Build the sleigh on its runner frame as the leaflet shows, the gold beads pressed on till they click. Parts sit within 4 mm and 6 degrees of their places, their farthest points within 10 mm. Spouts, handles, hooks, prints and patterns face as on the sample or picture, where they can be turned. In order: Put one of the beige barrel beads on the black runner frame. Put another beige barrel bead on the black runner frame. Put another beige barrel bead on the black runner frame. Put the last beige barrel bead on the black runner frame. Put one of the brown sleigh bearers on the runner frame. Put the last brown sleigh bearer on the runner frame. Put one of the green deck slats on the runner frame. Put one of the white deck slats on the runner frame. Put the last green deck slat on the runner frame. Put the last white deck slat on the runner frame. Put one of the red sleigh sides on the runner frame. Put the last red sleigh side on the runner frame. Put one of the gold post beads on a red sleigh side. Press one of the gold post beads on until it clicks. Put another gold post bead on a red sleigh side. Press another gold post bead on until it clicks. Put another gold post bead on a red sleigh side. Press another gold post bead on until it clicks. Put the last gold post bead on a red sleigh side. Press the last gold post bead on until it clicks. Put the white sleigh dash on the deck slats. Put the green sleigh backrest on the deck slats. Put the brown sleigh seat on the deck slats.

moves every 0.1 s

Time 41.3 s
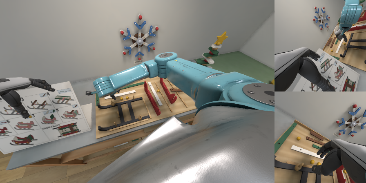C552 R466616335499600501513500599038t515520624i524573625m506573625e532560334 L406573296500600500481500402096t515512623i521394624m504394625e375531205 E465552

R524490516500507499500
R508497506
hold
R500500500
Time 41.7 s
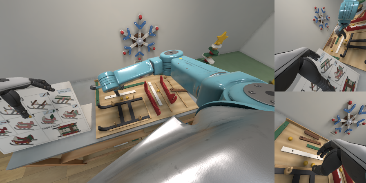C552 R472613339500600501519500598038t515520624i524573625m506573625e537559336 L406573296500600500481500402096t515512623i521394624m504394625e375531205 E465552

R500501500
Re500499499 L500501500e500499500
Re500496497 L500501500e501496500
Re500492496 Le502493499
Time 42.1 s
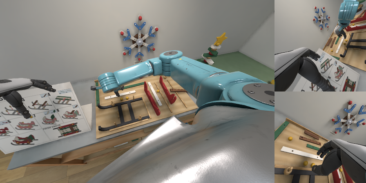C552 R472616340500600501519499598038t515520624i524573625m506573625e537560336 L406575297500600500481500402096t515512623i521394624m504394625e375532206 E465552

Re500491495 Le502491499
Re500491495 Le502491499
R500500500e501493496 L500500500e501492499
Re501496498
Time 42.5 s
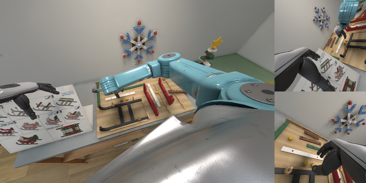C552 R471621341500600501519499598038t515520624i524573625m506573625e536562335 L405580298500600500481500402096t515512623i521394624m504394625e374534206 E465552

hold
hold
hold
hold
R510492506500504500500
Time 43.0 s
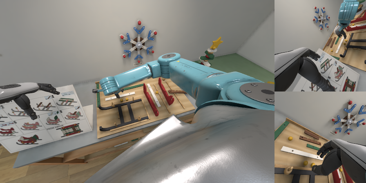C552 R471621341500600501519499598038t515520624i524573625m506573625e536562335 L405581298500600500481500402096t515512623i521394624m504394625e374534206 E465552

R521485514500507500500
R533485522500510500500
R541489527500512500500e535489506
R545494530500514500500e538489504
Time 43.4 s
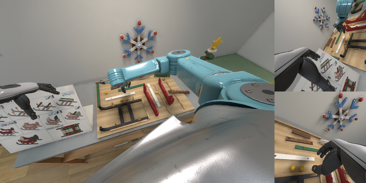C552 R484616349500600501532499595038t515520624i524573625m506573625e547558337 L405580298500600500481500402096t515512623i521394624m504394625e374534206 E465552

R546496531500515500500e537491501
R546498531499515500500e536492499
R546499531499514500500
R546499531500514499500
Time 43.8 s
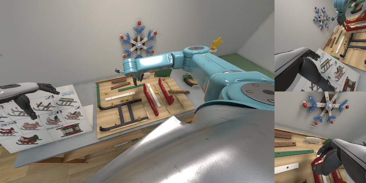C552 R504615362499600500552501585038t515520624i524573625m506573625e563554337 L405580298500600500481500402096t515512623i521394624m504394625e374534206 E465552

R547500531500514499500
R547501531500514500500
R546502531501515500500e523492494
R546504530501515500500
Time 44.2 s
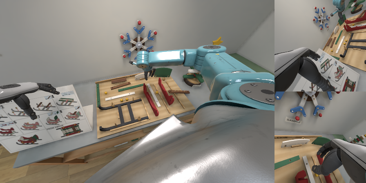C552 R524615376500600500569500572038t515520624i524573625m506573625e574552334 L405580298500600500481500402096t515512623i521394624m504394625e374534206 E465552

R546505531500514500500
R546508531500514500500
R545511530500514500500
R544515529500513499500
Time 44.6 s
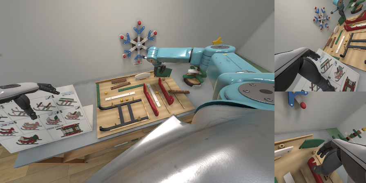C552 R544619389499600499583501556038t515520624i524573625m506573625e580551332 L405581298500600500481500402096t515512623i521394624m504394625e374534206 E465552

R541521528500513499500
R535529524501511500500e490509502
R528535519501509500500e486512502
R517534512501505500500e484514503
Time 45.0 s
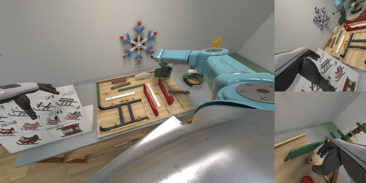C552 R560630399499600499591501541038t515520624i524573625m506573625e576556333 L405581298500600500481500402096t515512623i521394624m504394625e374534206 E465552

R508528506501502500500
R502516502
R500505500
hold
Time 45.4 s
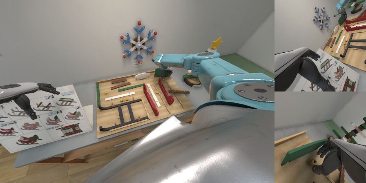C552 R562638401499600500592501539038t515520624i524573625m506573625e573559333 L405580298500600500481500402096t515512623i521394624m504394625e374534206 E465552

hold
hold
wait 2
R499506501500500499500
R499512501
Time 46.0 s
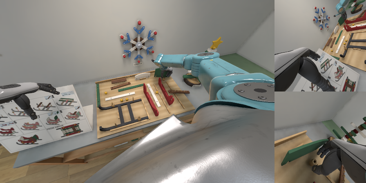C552 R562639401500600500592500539038t515520624i524573625m506573625e572560333 L405580298500600500481500402096t515512623i521394624m504394625e374534207 E465552

R499515501
R500514501t500503500i500497500m500498500
R500512500t500502500i500499500m500499500
R500509500t500506499i499497499m500497499
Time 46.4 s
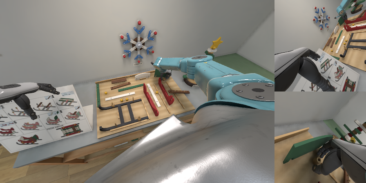C552 R562645401500600500592500539035t515522624i524571625m506572625e568563333 L405580298500600500481500402096t515512623i521394624m504394625e374534206 E465552

R500505500t500503500i500497500m500497500
Ri500498500m500499500
Rt500500501i500500501m500499501
R500500500t500501500i500499500m500499500
Rt500506498i500497499m500497499
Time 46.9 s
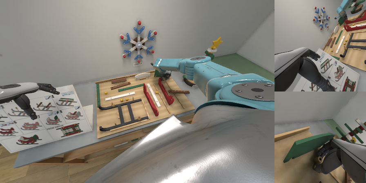C552 R562646401500600500592500539029t515525625i524569626m506569625e568564333 L405580298500600500481500402096t515512623i521394624m504394625e374534206 E465552

Rt500505500i500495500m500496500
Rm500491500
Ri500496501m500496501
Rt500503500i500495500
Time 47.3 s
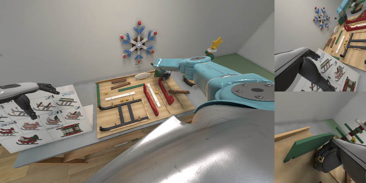C552 R562646401500600500592500539020t515529625i524564626m506563626e567564333 L405580298500600500481500402096t515512623i521394624m504394625e374534206 E465552

Rt500502499i500499499m500499499
Rt500506498i499498498m500497498
Ri499499499
Rm500497499
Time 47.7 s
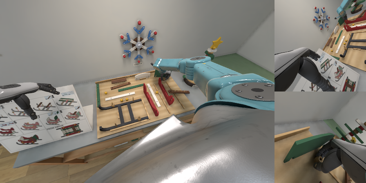C552 R562646401500600500592500539018t515530624i523563625m506563625e567564333 L405580298500600500481500402096t515512623i521394624m504394625e374534206 E465552

Ri500498500
Rt500504499
hold
R500498500
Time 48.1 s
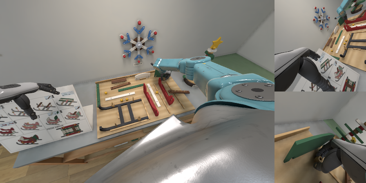C552 R562646401500600500592500539018t515530624i524563625m507563625e568564333 L405580298500600500481500402096t515512623i521394624m504394625e374534206 E465552

R499487500
R498473498500499500500
R494460495500496500500
R489455490499492500500
